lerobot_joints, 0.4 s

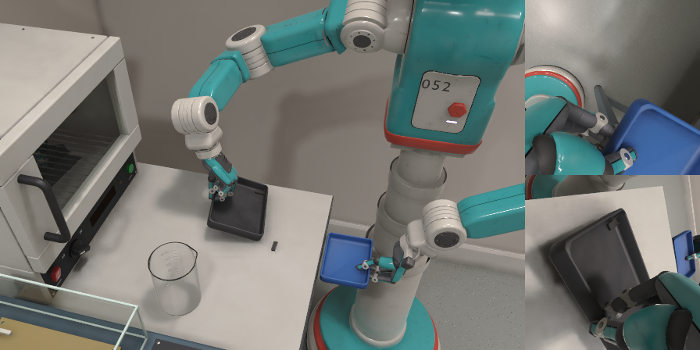R joints -16 65 20 93 85 -83 -113, 250 -369 47, 28 -31 -91, -16 92 -36, 0, tips 10 27 83, 12 35 82, 6 35 82, -7 26 39, -14 26 35. L joints 69 16 -110 86 -117 30 -13, 303 -91 -15, 1 -94 -34, -13 -34 93, 0, tips 11 -25 81, 14 -34 83, 3 -34 82, -8 -33 80, -19 -33 71. Torso joints 356. Camera 845 -122 671, -72 -19 -67, -25 97 -1
{"right_j1.pos": -16.2, "right_j2.pos": 64.9, "right_j3.pos": 20.2, "right_j4.pos": 93.4, "right_j5.pos": 85.3, "right_j6.pos": -83.2, "right_j7.pos": -113.0, "right_grip.pos": 0, "right_thumb_x.pos": 9.5, "right_thumb_y.pos": 27.1, "right_thumb_z.pos": 82.8, "right_index_x.pos": 12.3, "right_index_y.pos": 34.6, "right_index_z.pos": 82.3, "right_middle_x.pos": 5.7, "right_middle_y.pos": 34.8, "right_middle_z.pos": 81.9, "right_ring_x.pos": -6.6, "right_ring_y.pos": 25.8, "right_ring_z.pos": 39.2, "right_little_x.pos": -13.8, "right_little_y.pos": 25.6, "right_little_z.pos": 35.0, "left_j1.pos": 68.6, "left_j2.pos": 15.9, "left_j3.pos": -109.8, "left_j4.pos": 86.4, "left_j5.pos": -116.6, "left_j6.pos": 30.0, "left_j7.pos": -12.7, "left_grip.pos": 0, "left_thumb_x.pos": 10.6, "left_thumb_y.pos": -24.8, "left_thumb_z.pos": 81.1, "left_index_x.pos": 14.2, "left_index_y.pos": -34.1, "left_index_z.pos": 82.9, "left_middle_x.pos": 3.2, "left_middle_y.pos": -34.4, "left_middle_z.pos": 81.8, "left_ring_x.pos": -7.7, "left_ring_y.pos": -33.1, "left_ring_z.pos": 80.0, "left_little_x.pos": -18.5, "left_little_y.pos": -33.2, "left_little_z.pos": 71.4, "t1.pos": 355.6}

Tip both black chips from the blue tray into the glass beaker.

{"right_j1.pos": -8.3, "right_j2.pos": 70.2, "right_j3.pos": 9.0, "right_j4.pos": 103.3, "right_j5.pos": 75.3, "right_j6.pos": -79.9, "right_j7.pos": -103.1, "right_grip.pos": 0, "right_thumb_x.pos": 12.8, "right_thumb_y.pos": 50.8, "right_thumb_z.pos": 71.1, "right_index_x.pos": 12.8, "right_index_y.pos": 24.9, "right_index_z.pos": 77.8, "right_middle_x.pos": 3.7, "right_middle_y.pos": 26.2, "right_middle_z.pos": 77.0, "right_ring_x.pos": -6.7, "right_ring_y.pos": 25.9, "right_ring_z.pos": 38.9, "right_little_x.pos": -13.6, "right_little_y.pos": 25.5, "right_little_z.pos": 34.2, "left_j1.pos": 68.6, "left_j2.pos": 15.9, "left_j3.pos": -109.8, "left_j4.pos": 86.4, "left_j5.pos": -116.6, "left_j6.pos": 30.0, "left_j7.pos": -12.7, "left_grip.pos": 0, "left_thumb_x.pos": 9.9, "left_thumb_y.pos": -43.6, "left_thumb_z.pos": 73.0, "left_index_x.pos": 11.8, "left_index_y.pos": -16.3, "left_index_z.pos": 72.9, "left_middle_x.pos": 3.3, "left_middle_y.pos": -32.4, "left_middle_z.pos": 80.9, "left_ring_x.pos": -7.5, "left_ring_y.pos": -31.7, "left_ring_z.pos": 79.1, "left_little_x.pos": -16.2, "left_little_y.pos": -30.1, "left_little_z.pos": 69.9, "t1.pos": 355.6}
